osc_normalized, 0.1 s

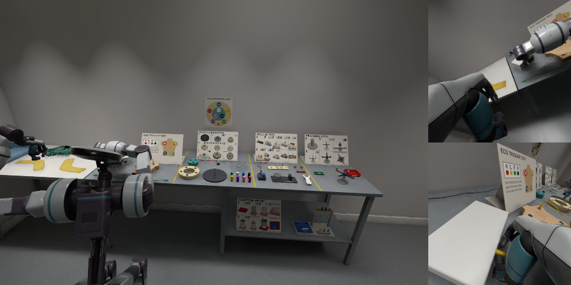R 863 205 37, 24 16 -96, 30 -95 -9, 9, tips 24 37 133, 26 79 135, 9 54 93. L 429 496 334, 0 0 -100, -100 -1 0, 9, tips 24 -37 133, 26 -79 135, 8 -54 93. Base. Camera -897 -499 949, 92 -11 -38, -12 -99 1

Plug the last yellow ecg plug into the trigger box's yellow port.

[-0.024, -0.005, -0.022, 0.000, 0.000, 0.000, 0.85, 0.000, 0.000, 0.000, 0.000, 0.000, 0.000, 0.000, 0.000, 0.000, 0.000, 0.000, 0.000, 0.000, 0.000, 0.000, 0.85, 0.000, 0.000, 0.000, 0.000, 0.000, 0.000, 0.000, 0.000, 0.000, 0.000, 0.000, 0.000]
